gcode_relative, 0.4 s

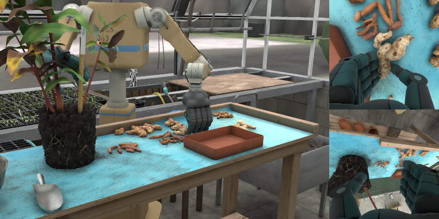R 568 -56 255, 12 60 -79, -84 49 24, 104, tips 0 -67 181, 43 63 183, 14 63 183, -14 63 183, -43 63 183. L 420 479 41, 1 1 -100, -85 -52 -2, 31, tips 0 30 179, 43 -27 184, 14 -27 184, -14 -27 184, -43 -27 184. Camera 2166 571 563, -96 -13 -24, -14 99 2

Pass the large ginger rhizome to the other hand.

T1 G91 G1 X-4.1 Y13.5 Z1.8 A1.6 B-1.4 C2.3 S104.3
T2 G91 G1 X8.6 Y-23.4 Z49.1 A-2.0 B-1.3 C-0.2 S16.0
